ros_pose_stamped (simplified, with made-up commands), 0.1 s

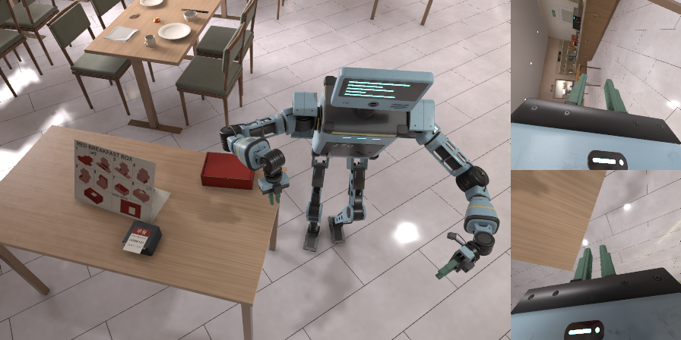R 465 -355 224, 14 8 -99, -43 90 1, 15. L 695 271 149, 56 -81 -18, -9 16 -98, 33. Base. Camera 1334 -362 1410, -65 -5 -76, -8 100 0
right_pose: {position: {x: 0.4647, y: -0.3548, z: 0.2236}, orientation: {x: -0.220, y: 0.972, z: 0.022, w: 0.079}}
right_gripper: {position: 0.0153}
left_pose: {position: {x: 0.6951, y: 0.2706, z: 0.1490}, orientation: {x: -0.222, y: 0.736, z: -0.610, w: 0.193}}
left_gripper: {position: 0.0335}
base: {forward: 0.0000, left: 0.0000, turn_left: 0.000}

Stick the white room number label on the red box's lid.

right_pose: {position: {x: 0.4652, y: -0.3548, z: 0.2233}, orientation: {x: -0.221, y: 0.972, z: 0.023, w: 0.079}}
left_pose: {position: {x: 0.6954, y: 0.2705, z: 0.1487}, orientation: {x: -0.221, y: 0.737, z: -0.609, w: 0.194}}
base: {forward: 0.0298, left: 0.0185, turn_left: -0.091}
